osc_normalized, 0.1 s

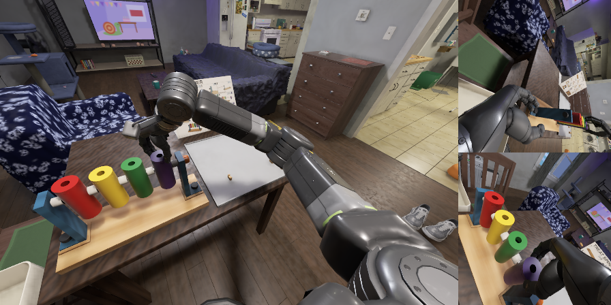R 518 -44 250, 1 -2 -100, 85 52 0, 44, tips 15 16 124, 23 75 125, 7 75 125, -11 43 56, -22 42 51. L 462 472 200, 1 -100 0, -82 -1 57, 34, tips 15 -22 124, 23 -72 126, 6 -72 125, -10 -40 66, -21 -39 59. Base. Head -29 36. Camera 117 -39 580, 65 -39 -66, -48 -88 5

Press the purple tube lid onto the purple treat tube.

[0.003, -0.001, -0.019, 0.000, 0.000, 0.000, 0.40, 0.000, 0.000, 0.000, 0.000, 0.000, 0.000, 0.000, 0.000, 0.000, 0.000, 0.000, 0.000, 0.000, 0.000, 0.000, -0.003, -0.001, 0.002, 0.000, 0.000, 0.000, 0.29, 0.000, 0.000, 0.000, 0.000, 0.000, 0.000, 0.000, 0.000, 0.000, 0.000, 0.000, 0.000, 0.000, 0.000, 0.000, 0.000, 0.000, 0.000, 0.000, 0.000]
